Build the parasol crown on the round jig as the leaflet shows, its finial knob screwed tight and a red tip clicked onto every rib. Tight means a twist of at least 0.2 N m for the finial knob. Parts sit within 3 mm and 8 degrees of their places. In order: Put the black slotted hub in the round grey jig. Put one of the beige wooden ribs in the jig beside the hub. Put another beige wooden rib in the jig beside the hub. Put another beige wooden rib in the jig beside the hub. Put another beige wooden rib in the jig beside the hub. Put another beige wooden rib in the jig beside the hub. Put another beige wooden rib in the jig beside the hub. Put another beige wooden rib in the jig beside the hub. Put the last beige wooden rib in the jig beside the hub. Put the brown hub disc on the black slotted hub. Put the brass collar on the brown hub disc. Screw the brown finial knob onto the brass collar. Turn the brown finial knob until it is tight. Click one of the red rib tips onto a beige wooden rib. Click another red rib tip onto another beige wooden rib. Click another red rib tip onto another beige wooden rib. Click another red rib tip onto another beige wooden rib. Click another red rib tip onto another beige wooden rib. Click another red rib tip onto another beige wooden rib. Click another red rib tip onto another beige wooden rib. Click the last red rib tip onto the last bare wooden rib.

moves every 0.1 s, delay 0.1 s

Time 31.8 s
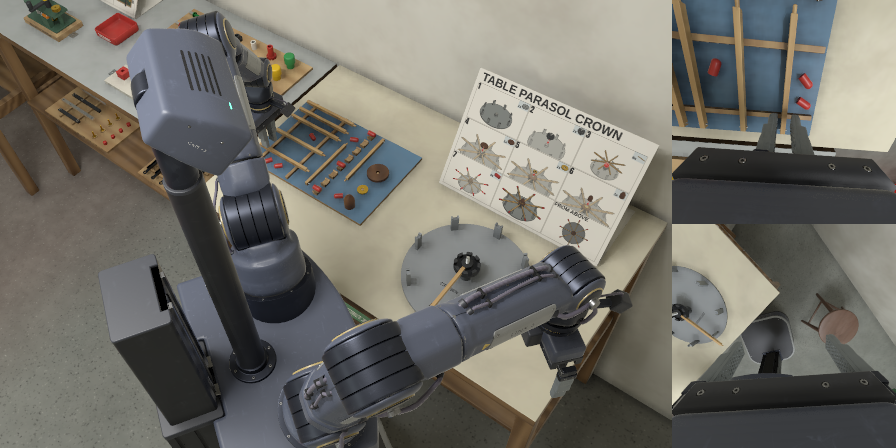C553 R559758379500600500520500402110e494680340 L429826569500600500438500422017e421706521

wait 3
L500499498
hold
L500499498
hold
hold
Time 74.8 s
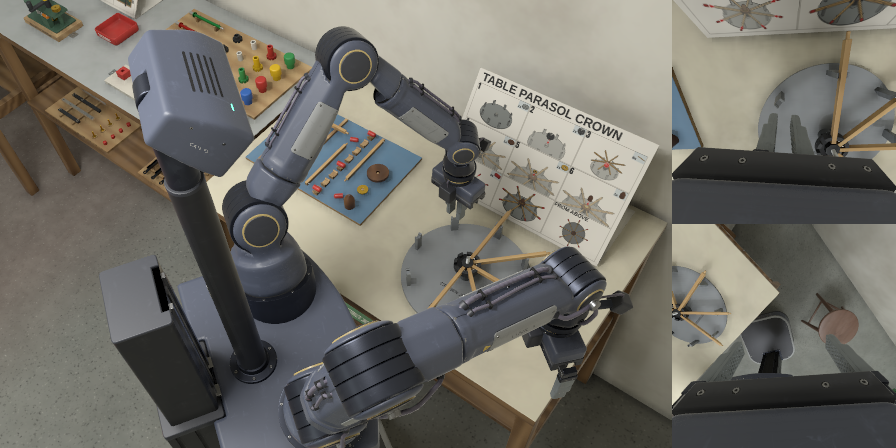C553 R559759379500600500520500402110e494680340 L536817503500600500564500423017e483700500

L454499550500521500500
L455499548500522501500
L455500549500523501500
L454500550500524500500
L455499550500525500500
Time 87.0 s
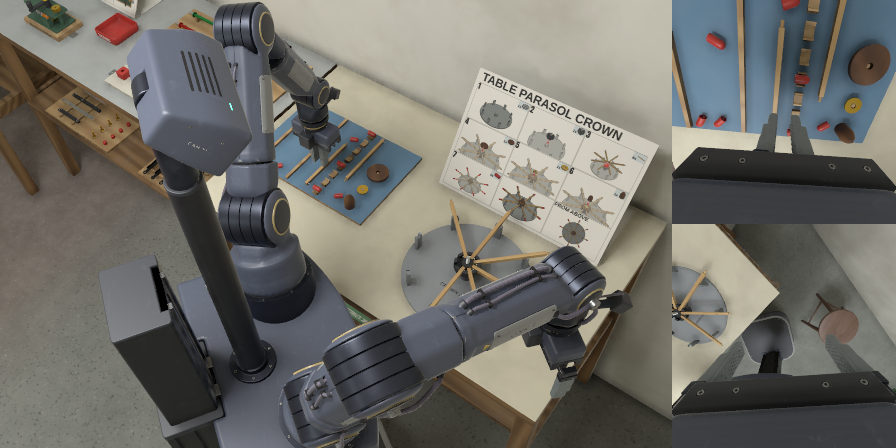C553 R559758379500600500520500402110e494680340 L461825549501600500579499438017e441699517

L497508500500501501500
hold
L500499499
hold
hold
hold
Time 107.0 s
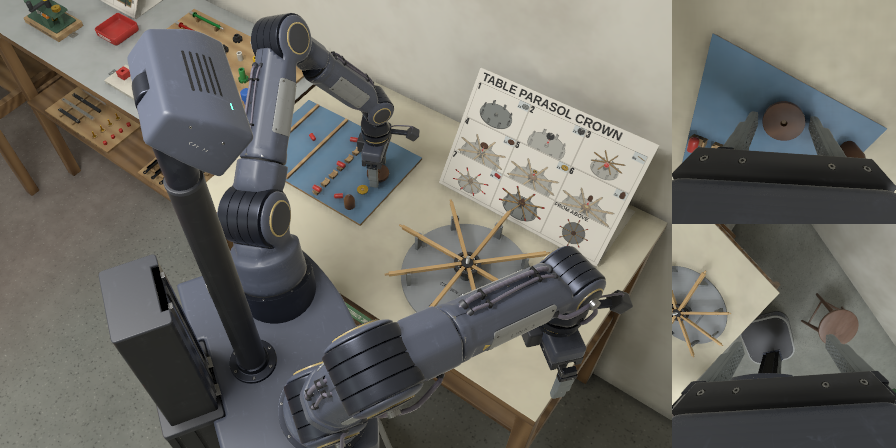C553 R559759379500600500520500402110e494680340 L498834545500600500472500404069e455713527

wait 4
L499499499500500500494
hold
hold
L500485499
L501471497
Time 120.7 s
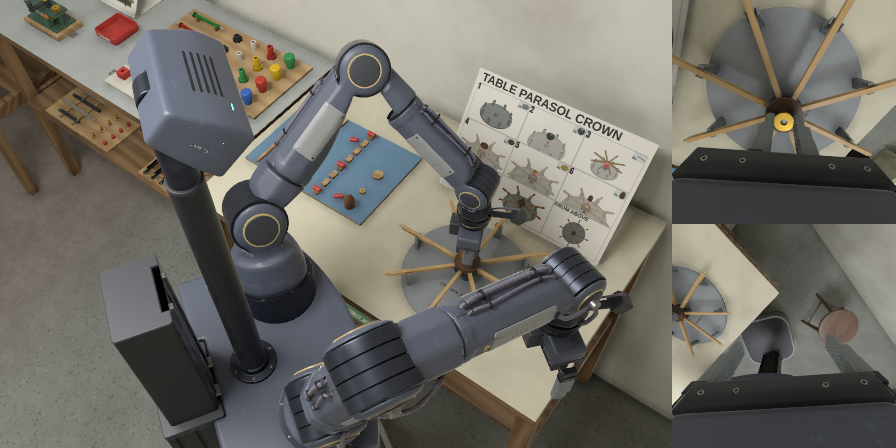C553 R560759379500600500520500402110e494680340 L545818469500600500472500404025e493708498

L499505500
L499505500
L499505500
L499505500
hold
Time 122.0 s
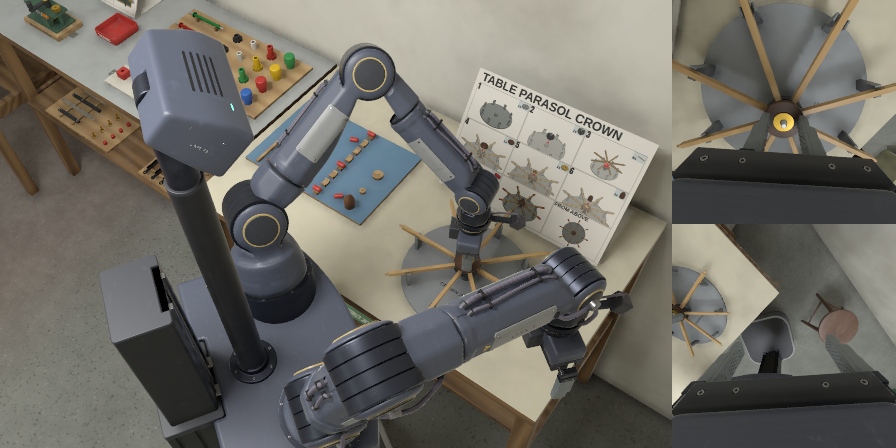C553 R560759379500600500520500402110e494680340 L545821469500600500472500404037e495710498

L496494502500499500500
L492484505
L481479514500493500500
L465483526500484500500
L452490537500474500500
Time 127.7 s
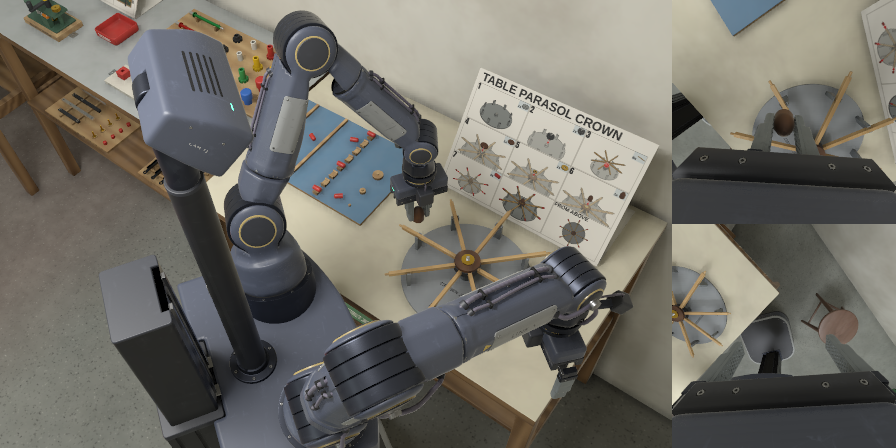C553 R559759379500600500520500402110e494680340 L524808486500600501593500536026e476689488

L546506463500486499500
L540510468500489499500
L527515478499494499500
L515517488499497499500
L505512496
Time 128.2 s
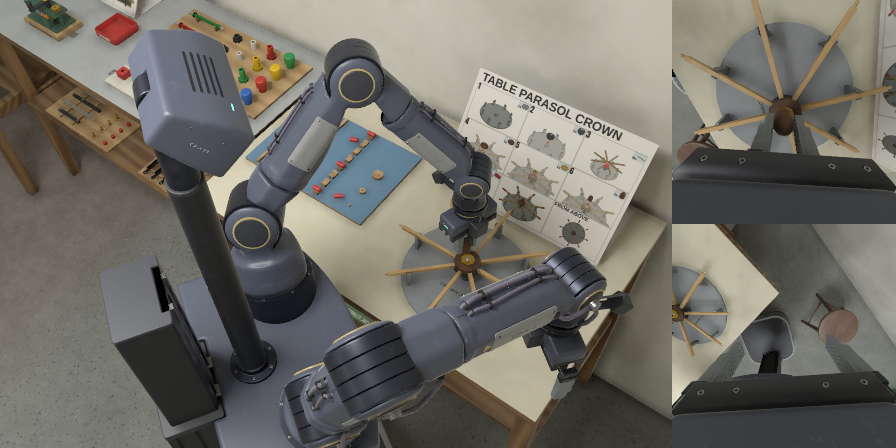C553 R560759379500600500520500402110e494680340 L544813469500600500584500553026e493697479

hold
hold
hold
hold
hold
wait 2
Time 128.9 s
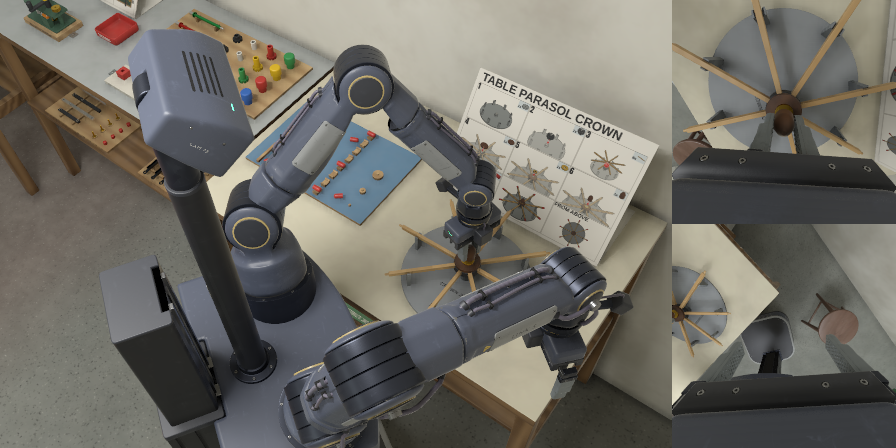C553 R560759379500600500520500402110e494680340 L545815469501600500584500554026e493698479

L499499501
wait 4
L498501499
L498502499
L498503500
L499504500
L499505500
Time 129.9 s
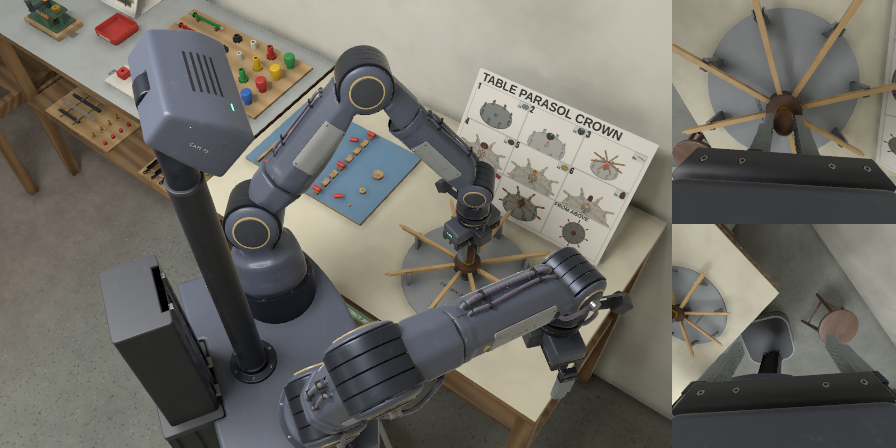C553 R560759379500600500520500402110e494680340 L544817469501600500584500554026e494698479

hold
L499499500
hold
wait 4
L499500500500524500500
L499501500500549500500
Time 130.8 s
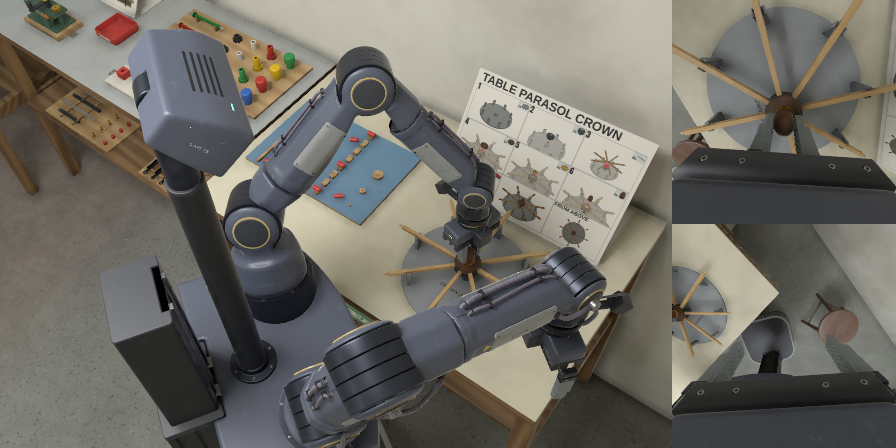C553 R560759379500600500520500402110e494680340 L544817469500600500590500545026e494699480

L499501500500561500500
L499501500500561500500
L499501500500562500500e498511523
L499501500500561500500
L499501500500560500500
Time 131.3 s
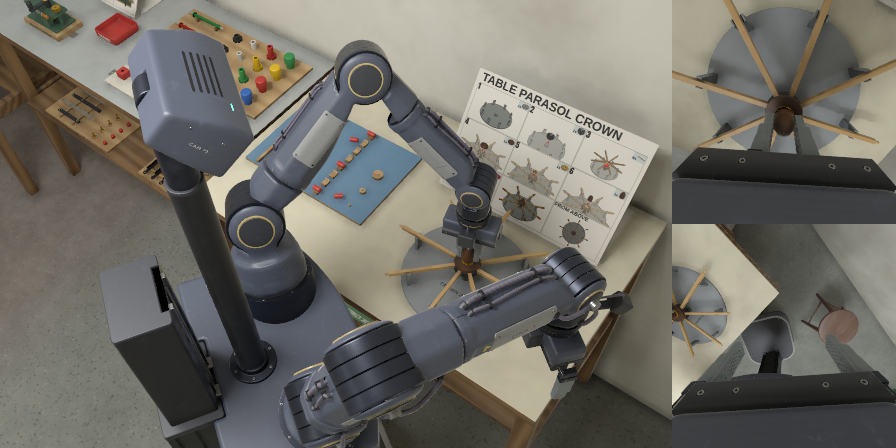C553 R560759379500600500520500402110e494680340 L545817469500600500580500440026e493703491

L499501500500560500500
L499501500500561500500e499513520
L499501500500562500500
L499501500500560500500
L499501500501561500500
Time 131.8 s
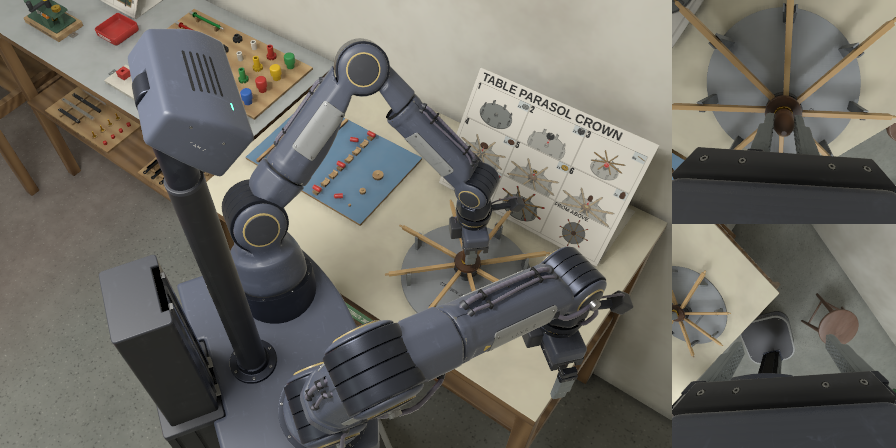C553 R560759379500600500520500402110e494680340 L545817469500600500485500401026e492708500

L499501500501561500500e498514516
L499501501500562500500
L499501501500562500500
L499501501500562500500
L499501501500561499500
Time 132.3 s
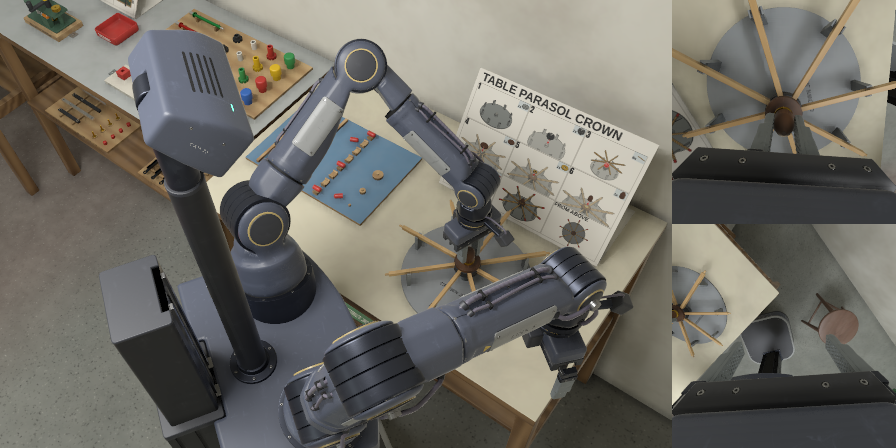C553 R560759379500600500520500402110e494680340 L544817469500600500405500468026e492715507

L499501501500561499500e499515514
L499501500500561500500
L499501500501560500500
L499501500500561500500e499515510
L499501501500561500500
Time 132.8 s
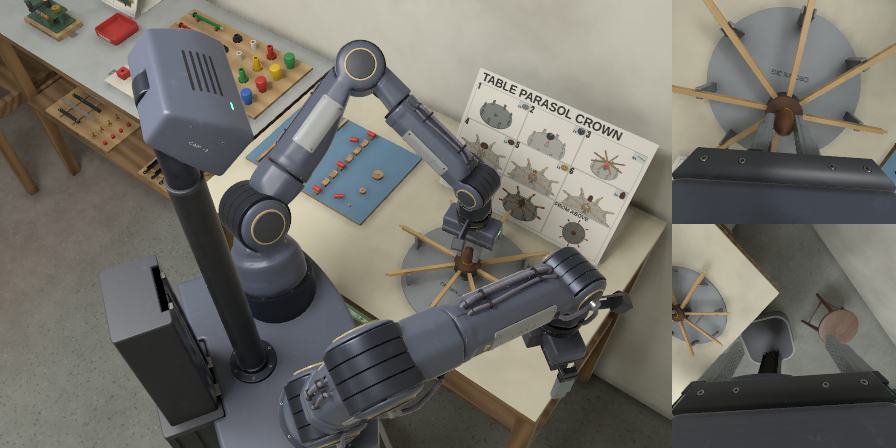C553 R560759379500600500520500402110e494680340 L544817469500600500427500568026e491721513

L499501501500562500500
L499501500500558500500e499514509
L499501500500538500500
hold
hold
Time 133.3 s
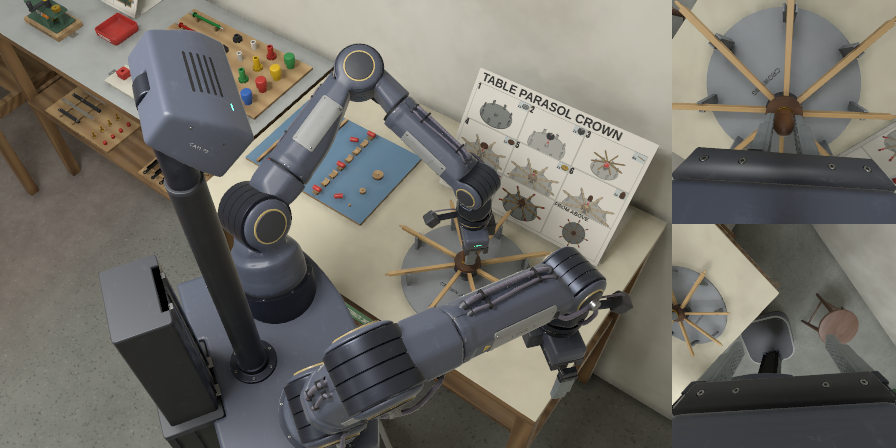C553 R560759379500600500520500402110e494680340 L544817469500600500495500600026e491726516

hold
L499501500500500500515
L499501500500500500507
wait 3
L499499500
L499499500500487500500
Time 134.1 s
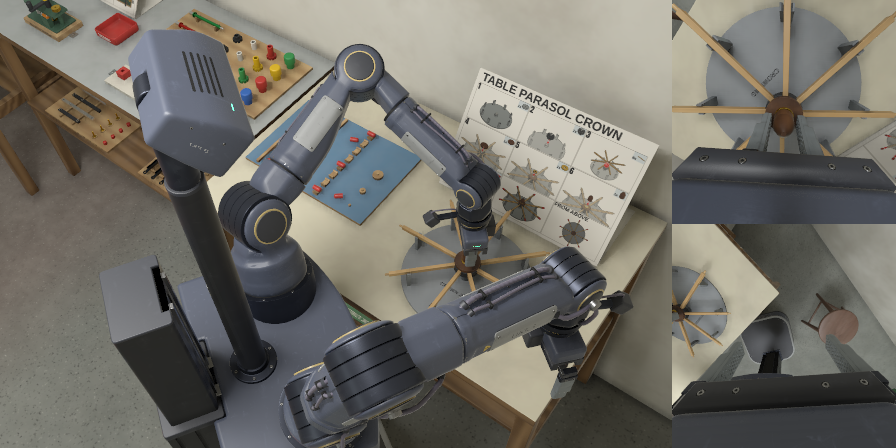C553 R560759379500600500520500402110e494680340 L544818469500600500496500600033e491727516

L499499500500464500500
L499499500500447499500e501490494
L499499499500439499500
L499499500500438500500
L499499500500439500500
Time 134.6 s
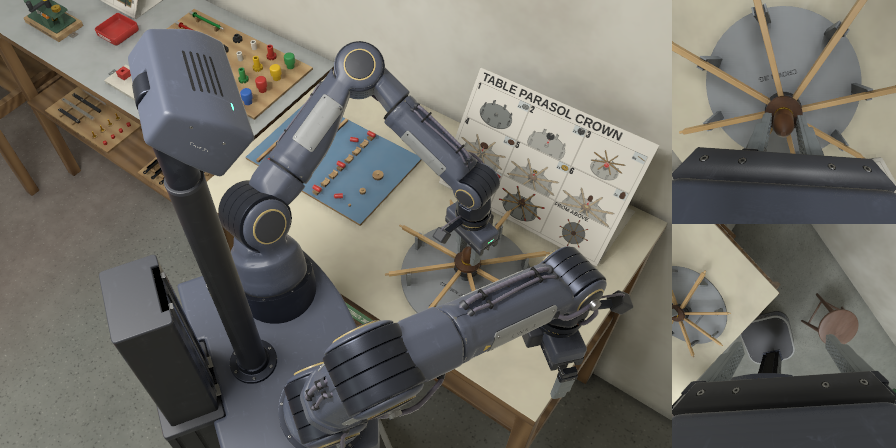C553 R559759379500600500520500402110e494680340 L544818469500600500427500569033e491721512

L499499500500440500500e502490491
L499499500500439500500
L499500500500438500500
L499499500500438500500
L499499499500439500500
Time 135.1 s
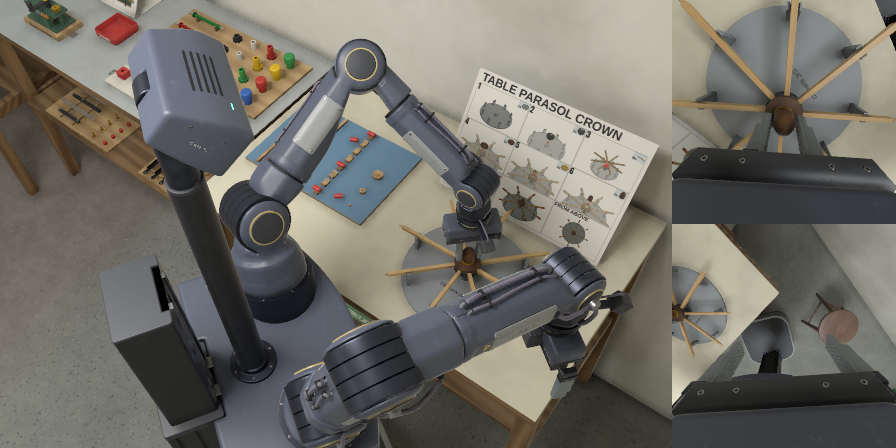C553 R560759379500600500520500402110e494680340 L544818469500600500406500467033e492714506

L499499500500440500500e502490489
L500499500500439499500
L499500500500439500500
L499500499500440500500
L499499500500439500500
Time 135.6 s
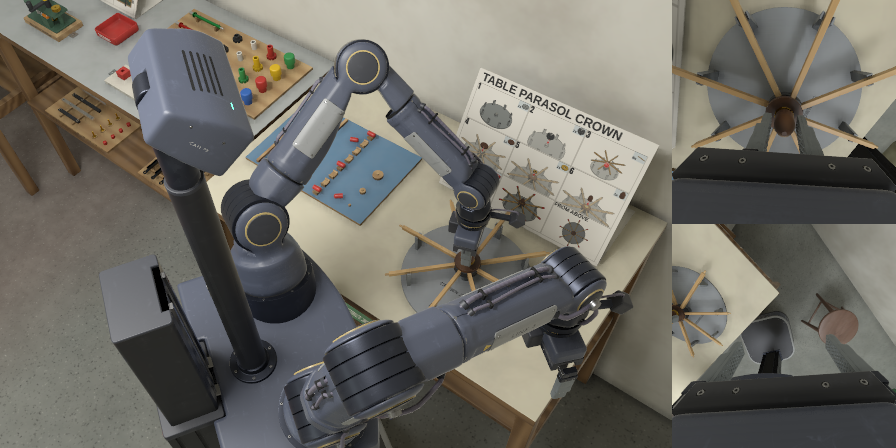C553 R560759379500600500520500402110e494680340 L544818469500600500485500401033e493708499

L499499500500439499500e501491486
L499499500500440500500
L499499500500438500500
L499499500500439500500
L499500500500440499500
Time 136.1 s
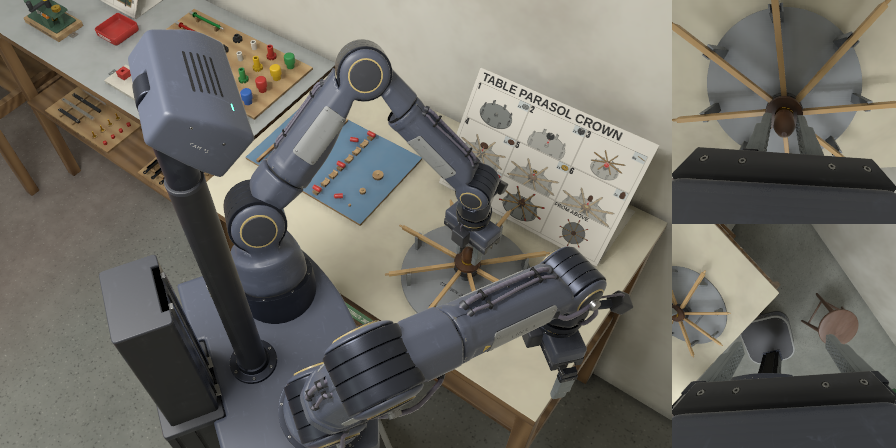C553 R560759379500600500520500402110e494680340 L545817469500600501581500441033e494703490

L499500500500438499500
L499499500500439499500e503493482
L499499500500440500500
L498499500500452500489
L499499500500476500500
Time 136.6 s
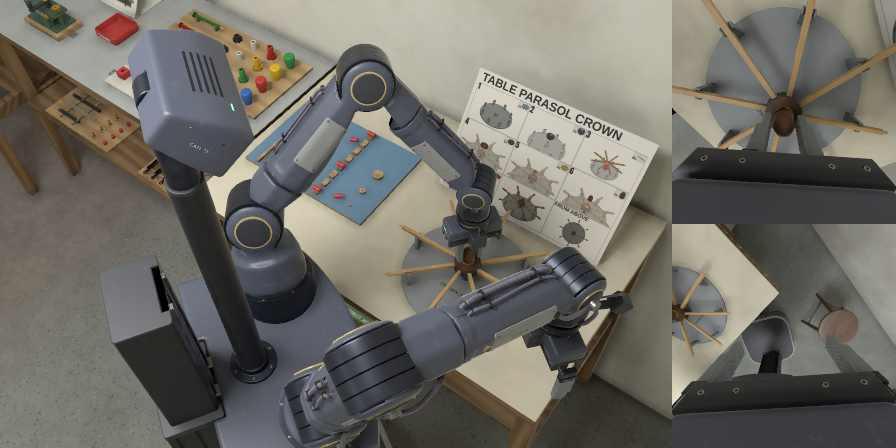C553 R560759379500600500520500402110e494680340 L544817469500600500590500543033e495699480

L499499500
hold
L499500500500500499500
hold
L499500500500513500500
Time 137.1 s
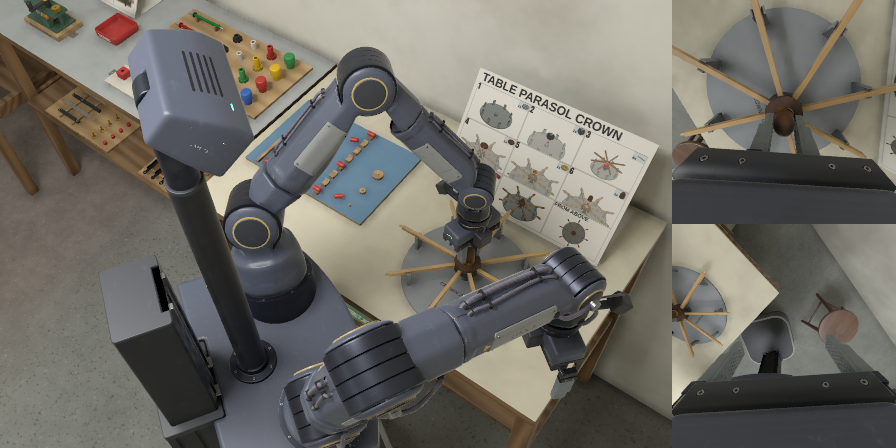C553 R560759379500600500520500402110e494680340 L544817469500600500584499554027e495699479

L499500500500536500500
L499501500500554500500
L499501500500560500500
L499501500500561500500e498511524
L499501500500560500500
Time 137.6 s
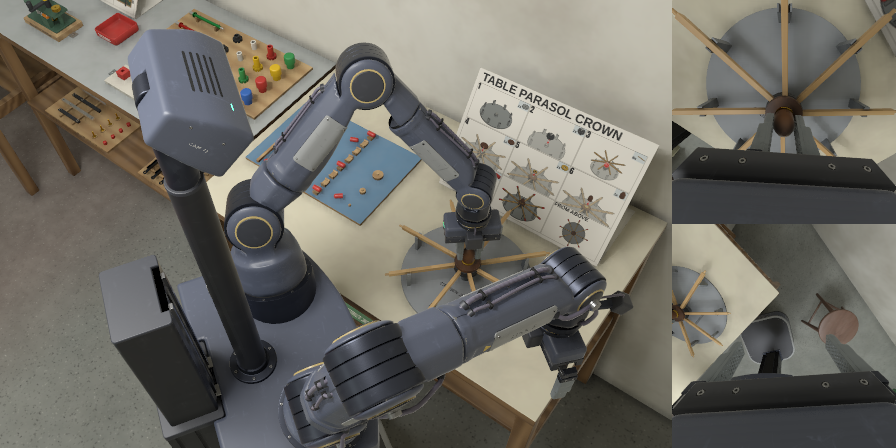C553 R560759379500600500520500402110e494680340 L544817469501600500598500481027e494702488

L499501500500562501500
L499501500500561501500
L498501500500562500500
L498501500500561500500e498513520
L498501500500560500500
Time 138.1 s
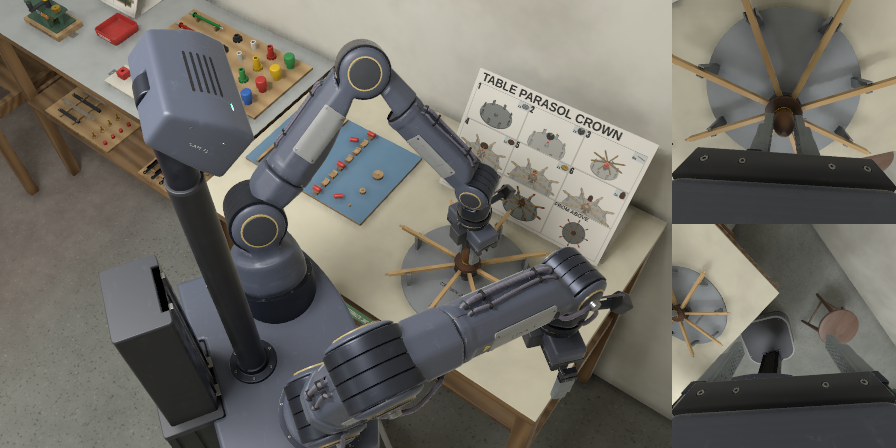C553 R560759379500600500520500402110e494680340 L545817469501600500528500404027e493707497

L499501500500561500500
L499501500500562500500
L499501500501561500500e499515516
L498501501501562500500
L499501501500562500500
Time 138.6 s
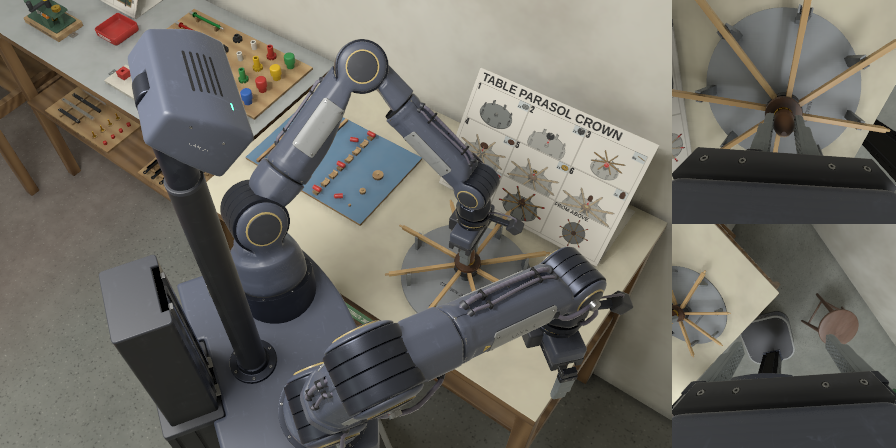C553 R560759379500600500520500402110e494680340 L545817469500600500429500430027e492714506

L499501501500562500500
L499501501501562500500
L499501501501561500500e499515512
L499501501500561500500
L499501501500562500500
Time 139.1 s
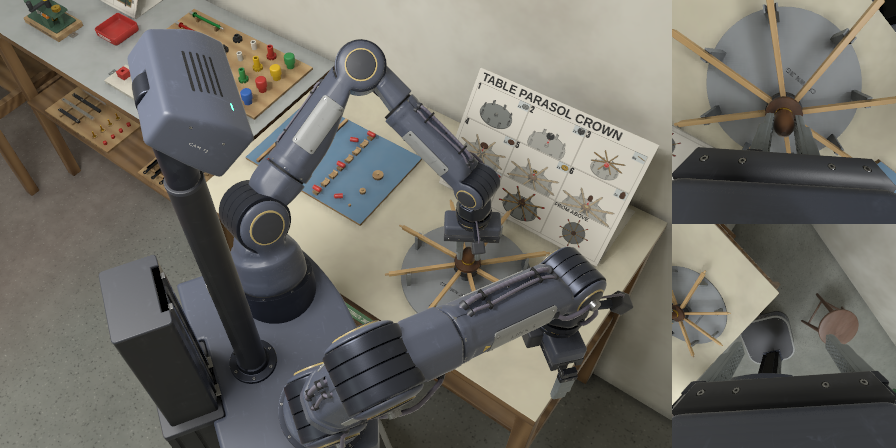C553 R560759379500600500520500402110e494680340 L544818469500600500405500531027e491720512

L499501500500562500500
L499501500500561500500e499515510
L499501501500561500500
L499501501500548500500
L499501500500525500500
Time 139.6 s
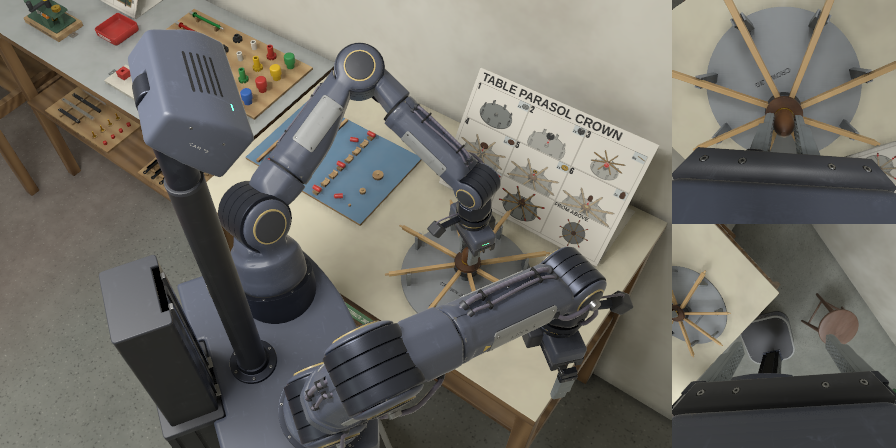C553 R560759379500600500520500402110e494680340 L544818469500600500483500599027e491726516

hold
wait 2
L499501500500500500515
L499501500500500500507
hold
hold
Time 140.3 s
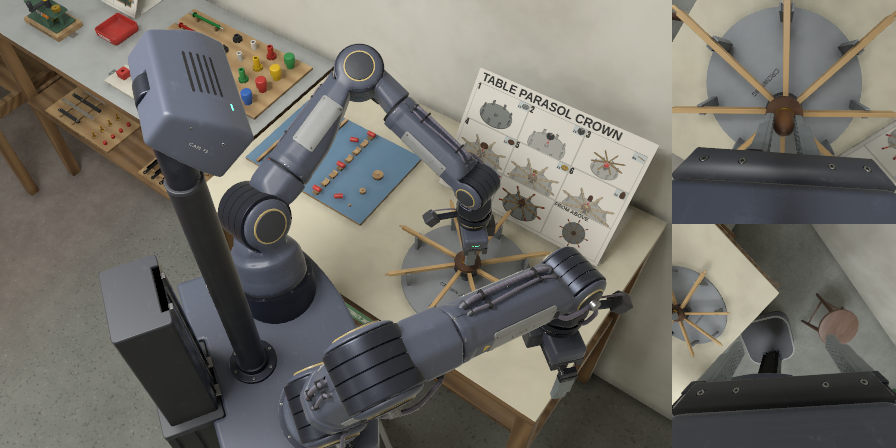C553 R559759379500600500520500402110e494680340 L544818469500600500496500600027e491726516

hold
L499500500
hold
hold
L499499500500486500500
L499499500500463500500e501495497
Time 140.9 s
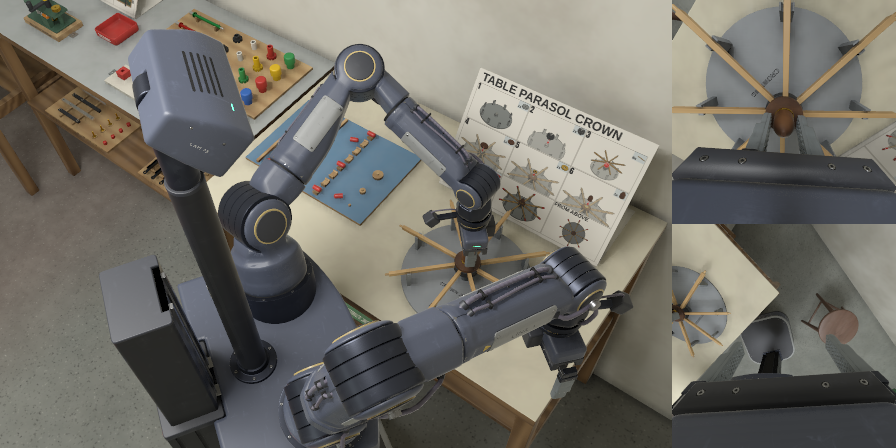C553 R560759379500600500520500402110e494680340 L544818469500600500494500600034e491726516

L499499500501447500500
L499499500500441500500
L499499500500439499500e501489492
L499499500500440500500
L499500500500440500500
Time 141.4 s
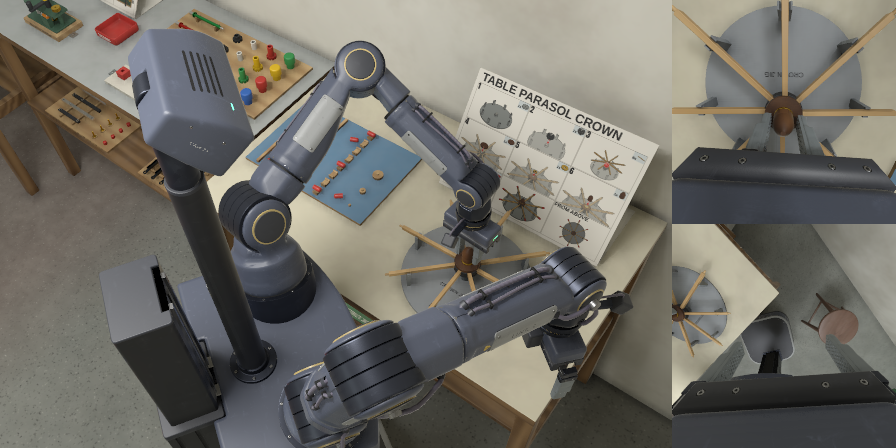C553 R560759379500600500520500402110e494680340 L544818469500600500414500552034e491720512

L500499499500439500500
L499499499500439500500e502489489
L499499500500439500500
L499499500500440500500
L499499500500439500500
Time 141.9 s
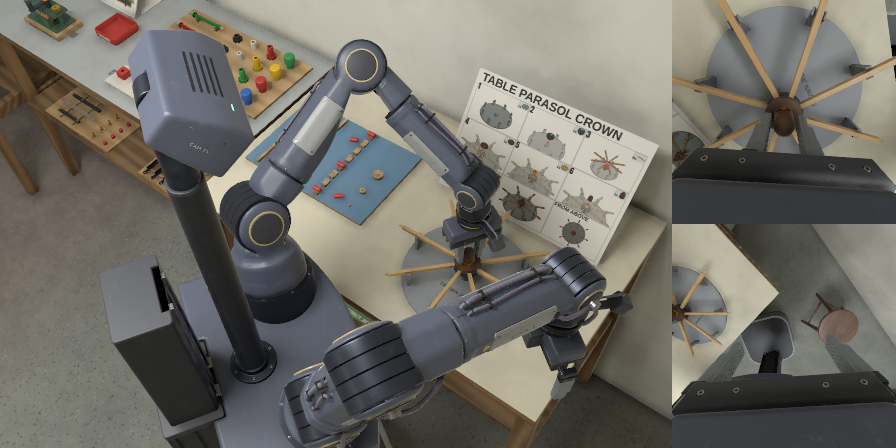C553 R560759379500600500520500402110e494680340 L544818469500600500415500448034e492714505

L499500500500439500500e503490488
L499500500500440500500
L499499500500439500500
L499499500500438499500
L499499500500440499500
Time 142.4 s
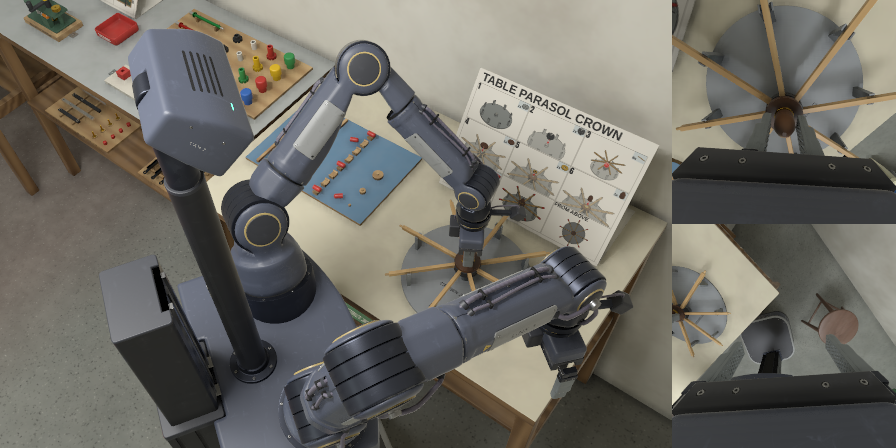C553 R560759379500600500520500402110e494680340 L545818469500600500508500400034e493707497

L498499499500440500500e503492486
L499499500500440500500
L499499500500440500500
L499499500500440499500
L499499500500439499500
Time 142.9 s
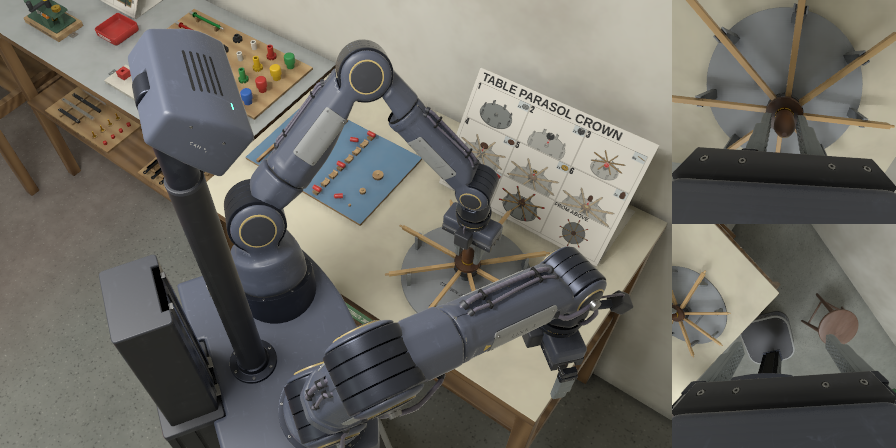C553 R560759379500600500520500402110e494680340 L544818469500600501592500460034e494702488

L499500500499440500500
L499500500499439500500e503495482
L499500500500453500488
L499499500500475500500
hold
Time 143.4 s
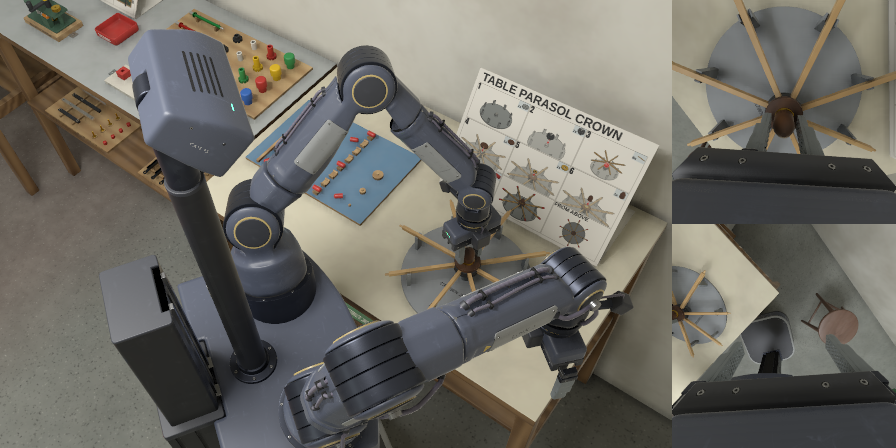C553 R560759379500600500520500402110e494680340 L544818469500600500585500552034e495699480

hold
hold
hold
L499499500501514500500
L499500500501537500500
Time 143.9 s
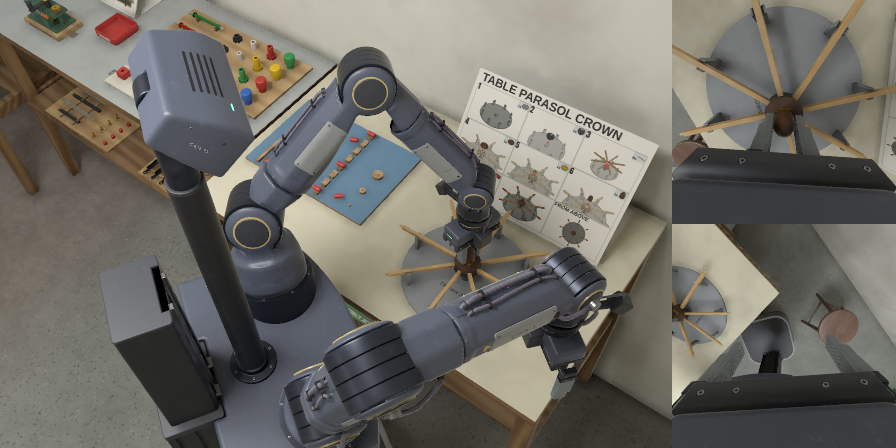C553 R560759379500600500520500402110e494680340 L544818469500600500587500549027e495699480

L499500500500554500500
L499500500499560500500e497509525
L499500500500560500500
L499500500500561500500
L499500500500561500500
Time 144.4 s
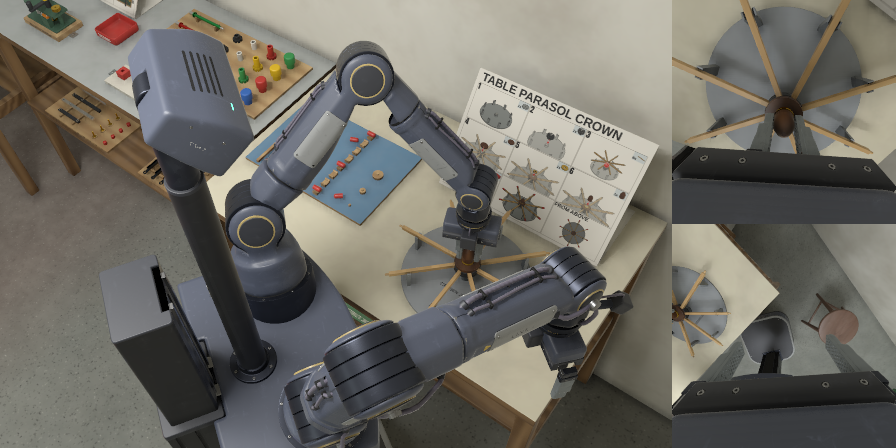C553 R560759379500600500520500402110e494680340 L545818469500600500587500450027e494703490

L499500500500561500500e497512521
L499500500500560500500
L499500500500561500500
L499500500500561500500
L498500500500562500500
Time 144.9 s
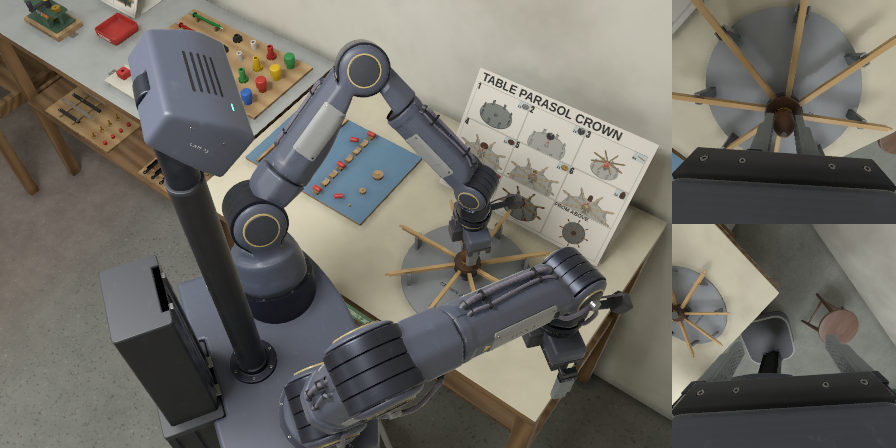C553 R560759379500600500520500402110e494680340 L545818469500600500496500400027e493709500

L498500500500561500500e499515517
L499500500501561500500
L499500500501561500500
L499500501500560500500
L499500501500561500500e498515514
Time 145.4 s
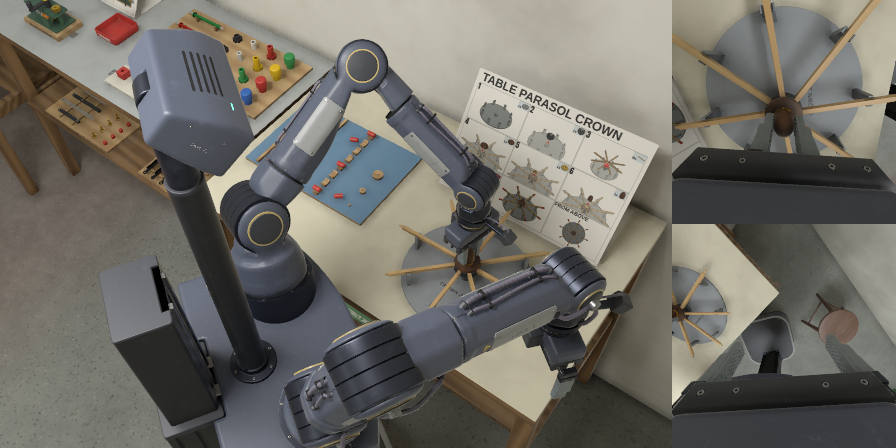C553 R560759379500600500520500402110e494680340 L544818469500600500409500458027e492715507

L499500501500561500500
L499500500501560500500
L499500500501560500500e499514511
L499500500500560500500
L499500500500560500500
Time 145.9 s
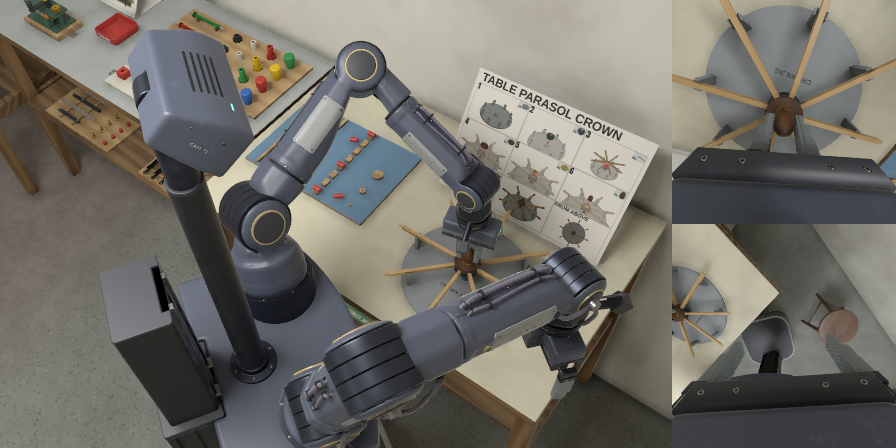C553 R560759379500600500520500402110e494680340 L544818469500600500421500561027e491722513

L499500500500561500500
L499500500500561500500e499514509
L499500500500547500500
L499500500500525500500
L499500500500507500500
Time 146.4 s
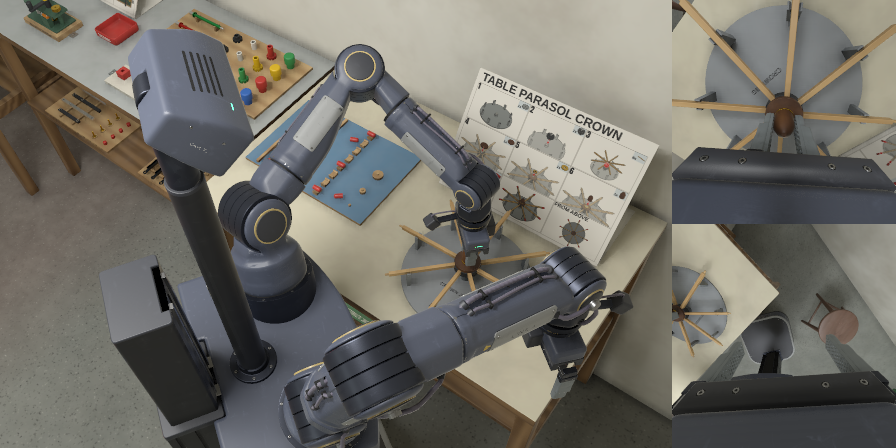C553 R560759379500600500520500402110e494680340 L544818469500600500495500600026e491727516

hold
hold
L499500500500500500515
L499500500500500500507
hold
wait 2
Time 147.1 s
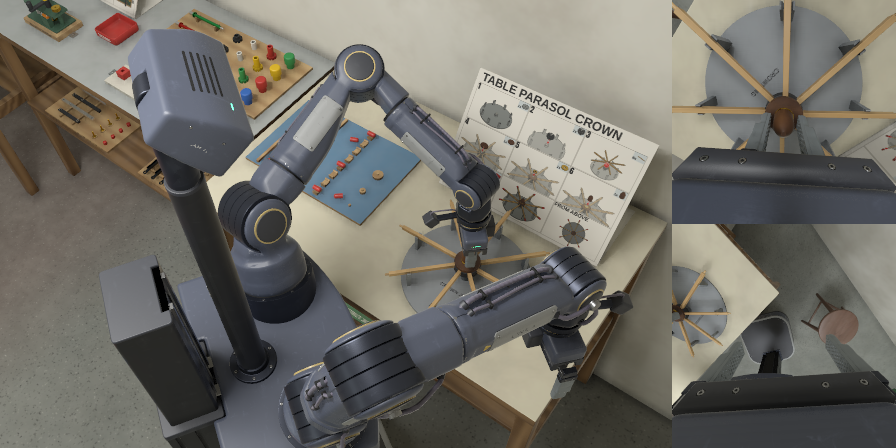C553 R560759379500600500520500402110e494680340 L544818469500600500495500600033e491727516

hold
L499499500500487500500
L499499500500464500500
L499499500500447500500e502491493
L499499500500440500500
L499499500500438500500
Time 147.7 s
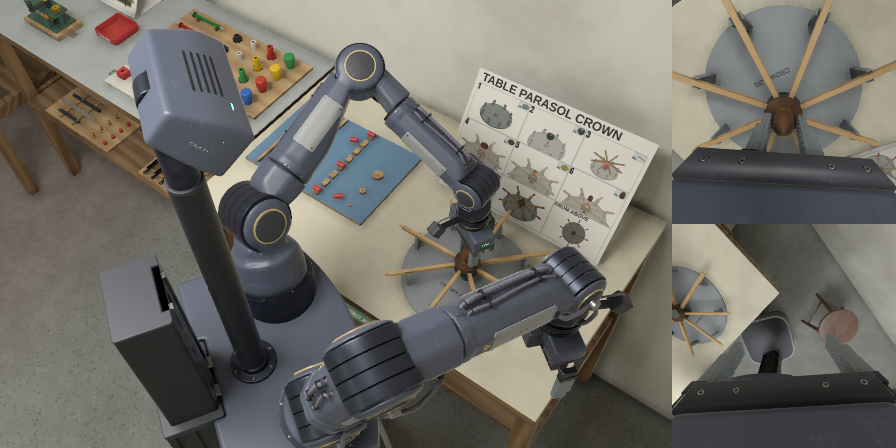C553 R559759379500600500520500402110e494680340 L544818469500600500445500584033e491724514

L499499500500438500500e502489491
L499499499500438500500
L499500499500440500500
L499499500500439500500e502488489
L499499500500440500500
